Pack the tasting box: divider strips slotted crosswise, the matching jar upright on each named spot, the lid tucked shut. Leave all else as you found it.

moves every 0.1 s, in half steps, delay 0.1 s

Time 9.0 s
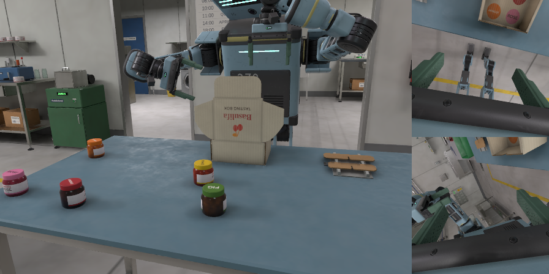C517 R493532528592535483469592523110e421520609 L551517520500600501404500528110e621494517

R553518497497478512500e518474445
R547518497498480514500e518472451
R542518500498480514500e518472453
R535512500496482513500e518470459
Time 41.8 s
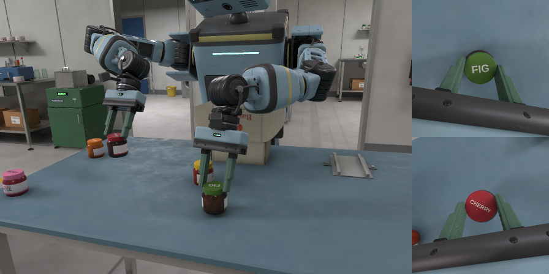C517 R434557455480585451408500538047e401491543 L504572406485594470411500545047e574523469

L531420523
L555440541500502500500e585484487
L575466557499504502500e609498492
L589484567500504500500e621508500
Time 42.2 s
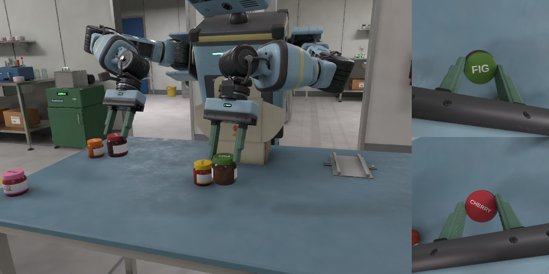C517 R434557456480585451408500538047e401491543 L514560414484594469411500547047e590520466

L594486571500504500500e618508509
L595488573502504501500e614506516
L595484573502504501500e609500525
L595488575501504498500e606500531
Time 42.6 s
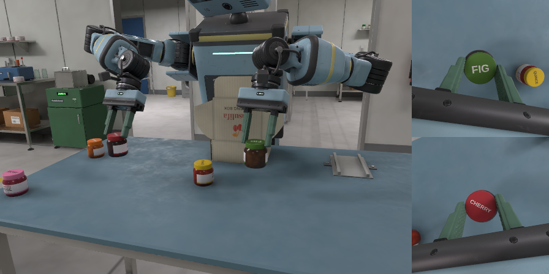C517 R434557456480585451408500538047e401491543 L534558430483594470413500549047e615521470

L595484573500504500500e603494538
L595490573501504498500e602492544
L592486570500504500500e596488551
L576490560502504501500e579488550
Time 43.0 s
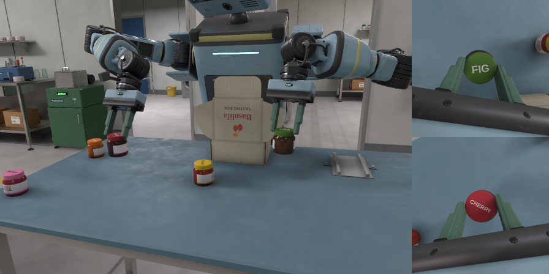C517 R434557456480585451408500538047e401491543 L554555445482594470414500552047e636519479

L556492543
L530496525501502498500
hold
L501500502500500500500
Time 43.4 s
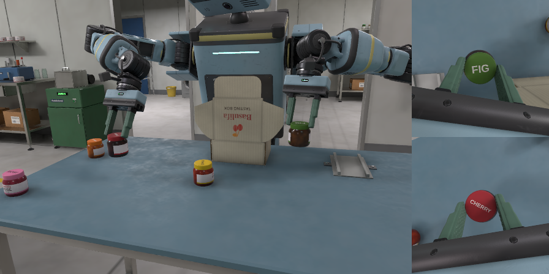C517 R434557456480585451408500539047e401491543 L561554452482594471415500553047e644518484

L500498500
hold
hold
B498499502
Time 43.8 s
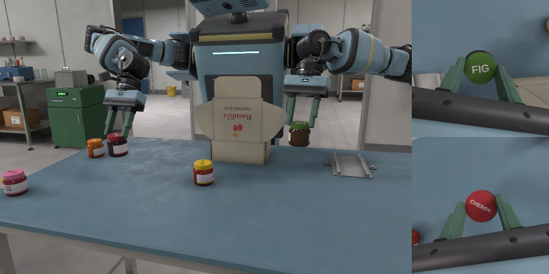C517 R434557456480585451408500538047e401491543 L561554452482594471415500553047e644518485

B489496513
B476490531
B463484548
B455480558
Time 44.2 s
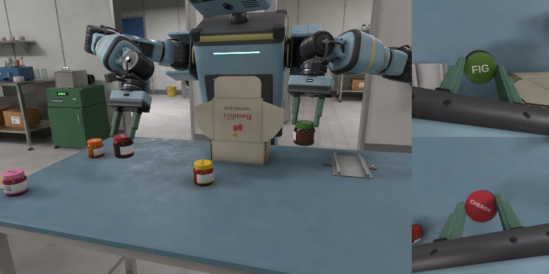C517 R444558457484585450405500531047e403491541 L570554463484594470411500546047e650518503

B453479560
B457480556
B466485544
B479491527
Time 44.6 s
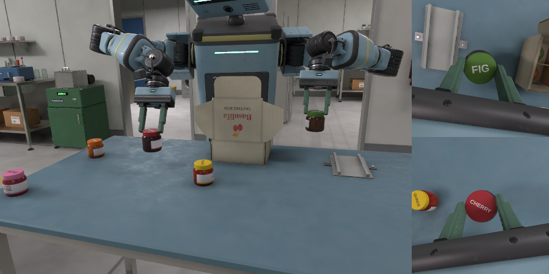C517 R461557465492585447401500515047e408491540 L585553492489594467405500531047e658518543

hold
hold
hold
hold
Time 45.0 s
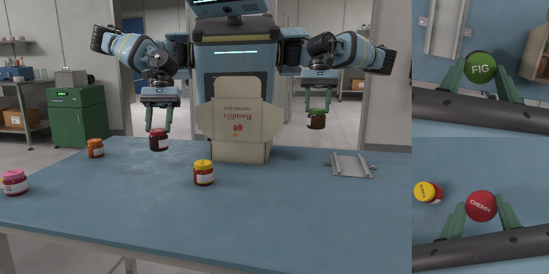C517 R462558464493585448401500513047e408491540 L586554493490594467404500529047e658518547

hold
hold
hold
hold
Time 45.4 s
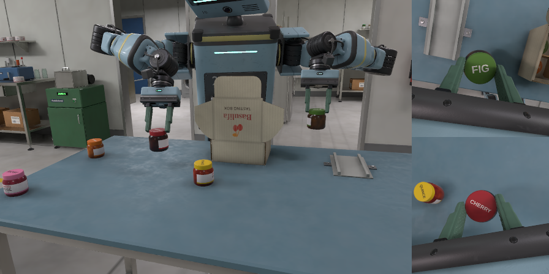C517 R462557465493585447401500513047e408491540 L586554494490594467404500529047e658518547

R510490522
R522478546500502500500
R534466570500504500500
R542464585500506500500e502470509
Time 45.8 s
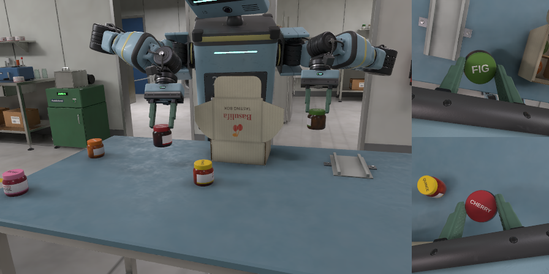C517 R465554471493585447401500514047e407490541 L586554494490594467404500529047e658518547

R548462593500506500500
R554462595500506500500
R562470589500506500500
R572478581499506502500e558462465
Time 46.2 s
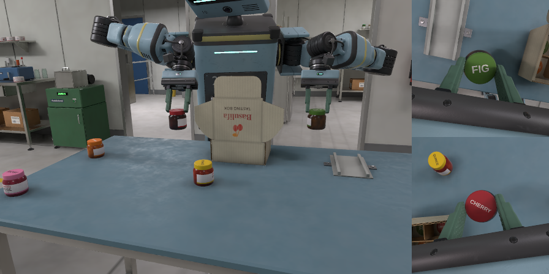C517 R478546493491584447402501519047e411482541 L586554494490594467404500529047e658518547

R586492571501506502500e583464449
R595504559502506501500e602472442
R601518546501506498500e617488440
R605524534500506500500e625500443
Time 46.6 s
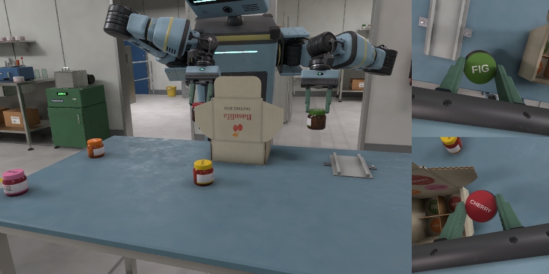C517 R498547506488585448403500524047e431477529 L586554494490594467404500529047e658518547

R602528528500506500500e628510452
R598526522500504500500e616512465
R576524518500504500500e590516476
R552516513e562514487
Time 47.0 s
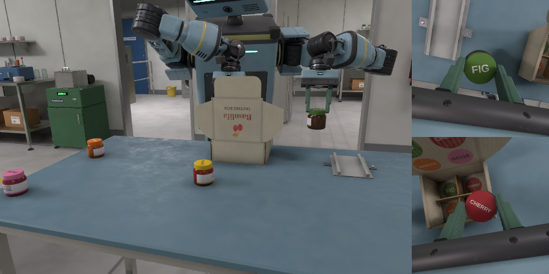C517 R518552511485585449404499528047e456479521 L586554494490594467404500529047e658518547

R525508507e526504495
hold
R500500500
hold
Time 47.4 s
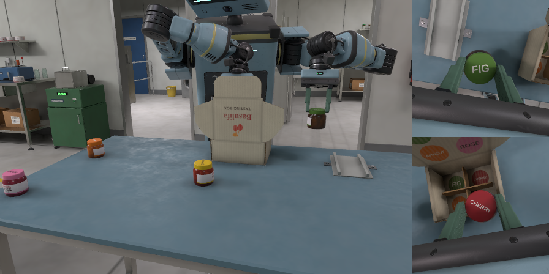C517 R521554512485585449404500528047e460480521 L586554494490594467404500529047e658518547

R499498496
R494502477
R488506455
R481508436
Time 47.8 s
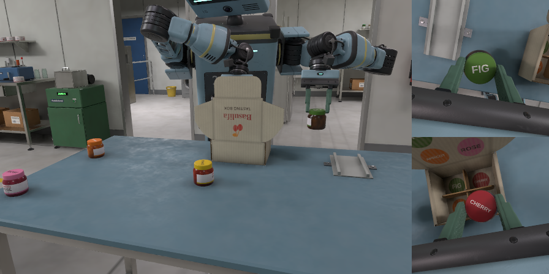C517 R520554507485585449404500528047e457481521 L586554494490594467404500529047e658518547

R480512425
R479518427e478518498
R483530435e487518496
R490548462e494530492
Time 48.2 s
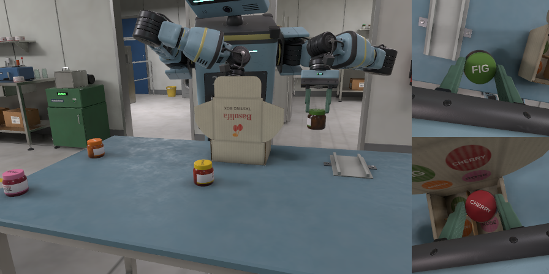C517 R516559492485585450404499528047e452485520 L586554494490594467404500529047e658518547

R496564486e505538489
R500564500e514538489
R501552502e509532492
R502534501e506520495
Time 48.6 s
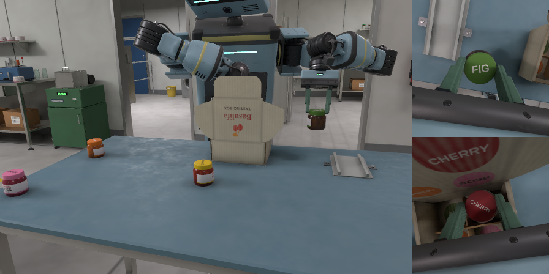C517 R515571490485585449404500528047e454493518 L586554494490594467404500529047e658518547

R499526502
R499514502
R501504502500500500510 L496498501
R501504502500500500506 L474498505
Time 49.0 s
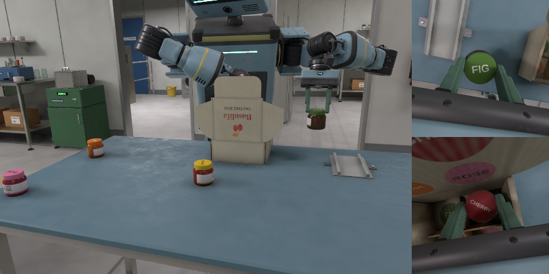C517 R515575490485585449404500528052e454495517 L586554494490594467404500529047e658518547

R500498500 L447500512
R498470499 L416500517500500500500
R494446500501500498513 L394500521
R472436511500502500500e466454515 L383498522
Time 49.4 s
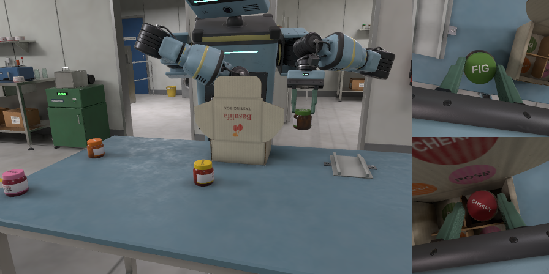C517 R515569490485585449404500528054e453492518 L570554497490594467404500529047e647521535

R446442520e448452522 L383500522502500501500
R416464532498502501500 L385500523
R393488538495504503500 L391500523e401500446
R380500534495504503500 L415500519e419498462
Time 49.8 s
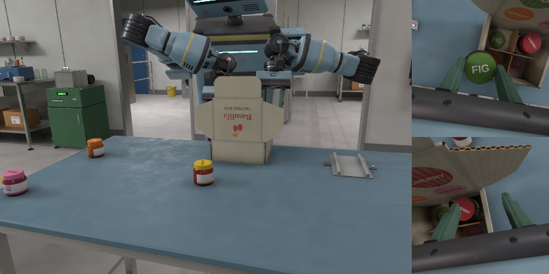C517 R498562496483583447405500530066e437485524 L546554501491594467404500529047e625522521

R379498521495504503500 L442498512499500502500e444498478
R382500499496504501500 L471498506
R383502479495506503500e401510567
R385504458e415510569
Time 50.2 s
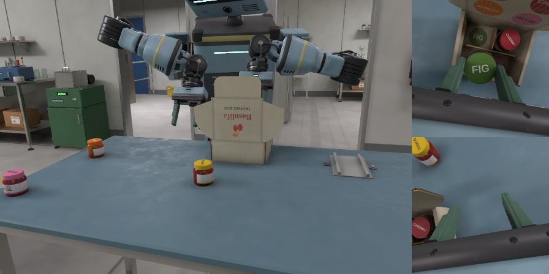C517 R472562496481581445406500533066e414486537 L538554503490594467404500529047e617522518

R391502445495504503500e420532568
R393502438495504503500e430542563
R393506438495504503500e444544557
R394504436496504501500e453540553
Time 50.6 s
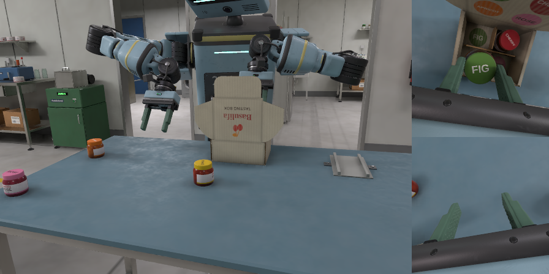C517 R449563484478579443407499536066e398493551 L538555503490594467404500529047e617522518

R394498436496504501500e466528544
R393504438495504503500e478518531
R395504438495504503500e485510523
R396502436493504502500e492510512
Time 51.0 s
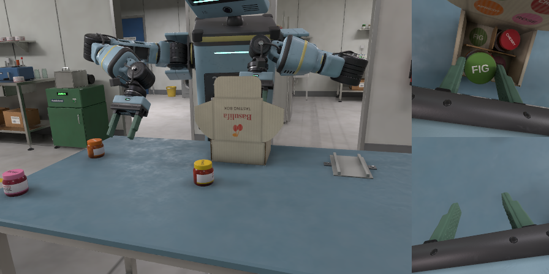C517 R426563470475577441408499538066e393497559 L538554502490594467404500529047e617522518

R394504436495504503500e496506505
R394502436496504501500e501506498
R396502436496504501500e505506489
R396504436493504502500e510508480
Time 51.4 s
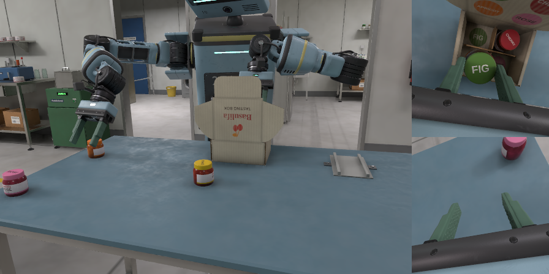C517 R403564456472575440409500541066e392499558 L538554502490594467404500529047e617522518

R396502436493504502500e517506471
R397502437495504503500
R405502439496504501500
R425504451496502501500
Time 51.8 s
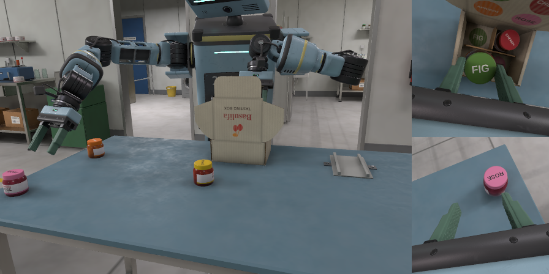C517 R380564443469572438410500544066e397502551 L538554502490594467404500529047e617522518

R447500466
R476500483
hold
hold
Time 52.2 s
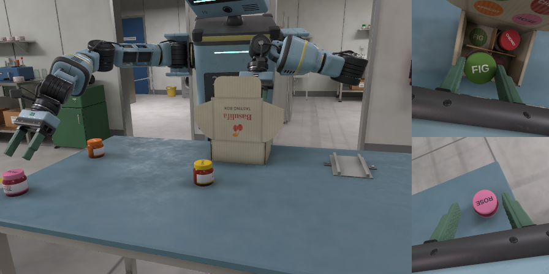C517 R373564439469571437410500544066e400504547 L538554502490594467404500529047e617522518

R502500499
R499502498 L499500496
R493516494500502500500 L495506476
R491530489 L487516451498500501500
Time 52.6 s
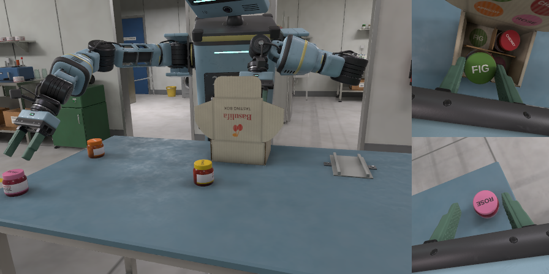C517 R373565438469571437410500544066e401505546 L537555500490594467404500529047e617522518

R489538486500502500500 L483524430
R489536486 L484532425498502501500
R493532490 L488552447
R494526492 L495570476
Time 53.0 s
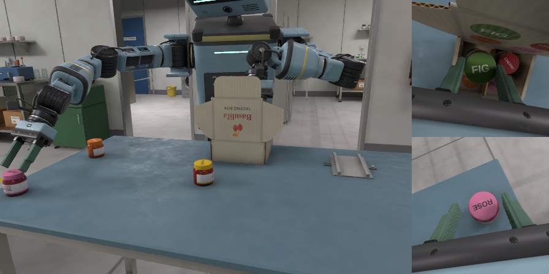C517 R370573435468571437411500545066e404511542 L534563487489593466404499529047e615526518

R497514495 L500570494498500501500
R501506498500500500472 L500560500e506526508
L499544502
L500530500
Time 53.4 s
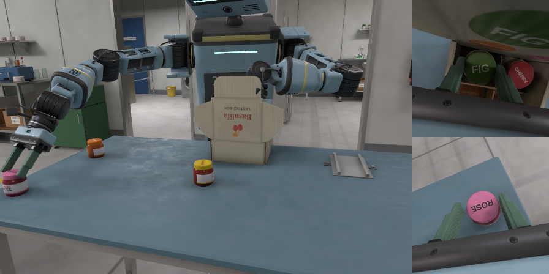C517 R370575435468571437411500545048e406513540 L534576486488593465404499529047e615532519

L500514500
R500494500 L499508502500500500510
R500474500e497480503 L501506502502500501506
R502448501 L500500500
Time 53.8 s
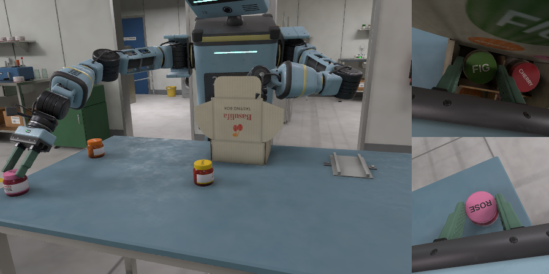C517 R370574435468571437411500545048e405511541 L534578486488593465404499529054e615533520

R515430506 L502478501
R535428514500498500500 L503452503500502500512
R565446527500494500500 L517430499500504500500
R591474537500492500500 L537430494502506499500
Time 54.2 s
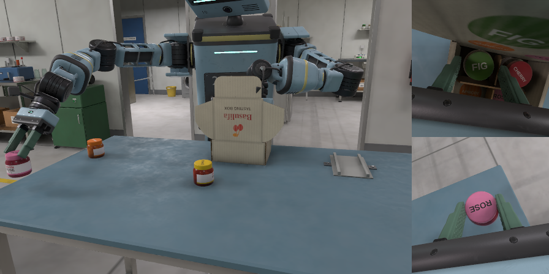C517 R378560438469571437410500544048e400502547 L535569486488593466405499531065e617529519

R605492541500490500500 L568444488503512497500
R609494540500490500500 L594462484504516495500
R609496542500490500500 L607474481506518495500e587472538
R609496542500490500500 L607474481505520497500
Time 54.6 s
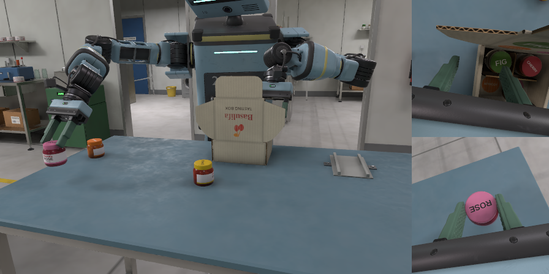C517 R400559446474571434407500537048e395499554 L553560483487595470409500541065e632522524

R607498541500490500500 L607474481505520497500
R607498541500492500500 L607476481506518495500
R609498542500492500500 L606476481504518495500
R609496542500490500500e511494484 L599476483504518495500
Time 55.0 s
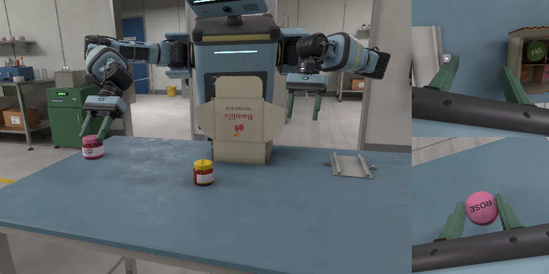C517 R420558454477571433405500532048e394499555 L573555479485596475414500552065e643519532

R607496541501490498500e514488481 L579482487504514495500
R607496541501490498500e517490476 L554488493503508497500
R603496538500490500500e523490469 L526492495501504498500
R596498536500492500500e527492466
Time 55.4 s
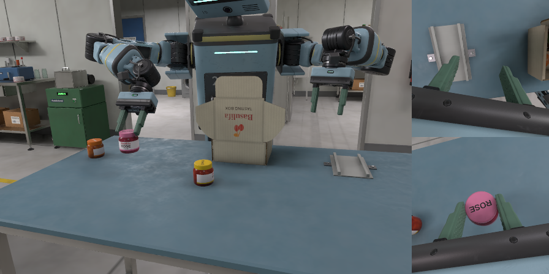C517 R446557465483571431403500524048e399497549 L588551477484597479420500560065e652516539

R575496528500494500500e525494470
R552500521500494500500e521496477
R526500512
R507498504
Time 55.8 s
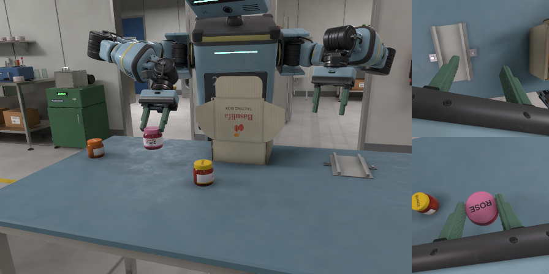C517 R458557469486571431402500520048e402496545 L588551477485597479420500560065e651516539

R500498500
hold
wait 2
B499502498
B496506493
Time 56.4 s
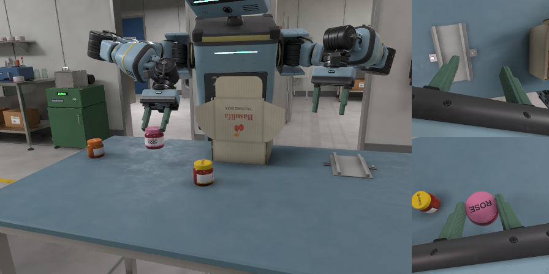C517 R458557469486571431402500520048e403495545 L588551477485597479420500560065e652516539

B492513486
B487520480
B483526474
B480530469
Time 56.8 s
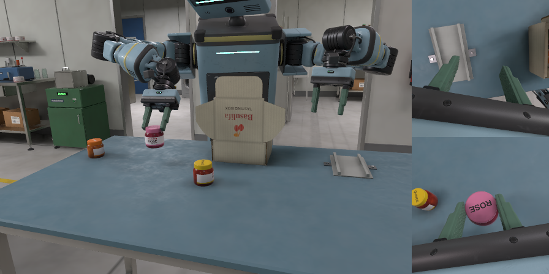C517 R458557474483571431403500524048e405496552 L588551478484597480422500562065e654516537

B478533465
B477535463
B477535463
B478534464
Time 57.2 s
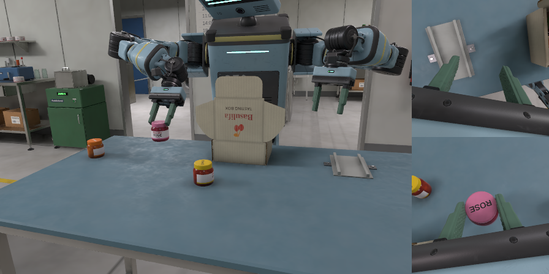C517 R460557493476571434406500535048e418496579 L589551482482597482430500571065e662516532

B479532466
B482528470
B485522476
B489516483
